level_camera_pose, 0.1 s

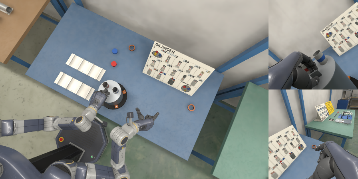R 81 923 44, 14 76 63, 98 0 -21, 72, tips 15 -12 123, 15 106 124, 7 44 74, -10 40 66, -21 39 60. L -166 1024 148, 18 90 39, -39 43 -82, 16, tips 16 -32 124, 23 -63 125, 6 -63 125, -10 -41 65, -21 -39 58. Base. Camera 1260, 1 98 18, 100 -1 0
R520731261514576563598500479072t500500500i500500500m500500500r500500500l500500500 L458756287518590539461543418016t500500500i500500500m500500500r500500500l500500500 B500500500

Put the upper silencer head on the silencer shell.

R521732261514576563598500479063t500510501i500492501 L458755287518590539461543418025t499509502r500501501l500500501
